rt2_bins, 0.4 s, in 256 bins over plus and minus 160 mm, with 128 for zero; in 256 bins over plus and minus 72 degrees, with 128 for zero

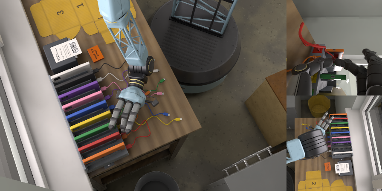R 831 -70 831, 99 14 -5, 5 -4 100, 4, tips 0 -16 159, 30 95 176, 0 11 161, -30 95 177. Camera 1074 107 2052, -31 -13 -94, -38 92 0

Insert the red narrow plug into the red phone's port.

0 132 123 129 129 128 128 255 128 128 128 128 128 128 128 128 128 128 128 128
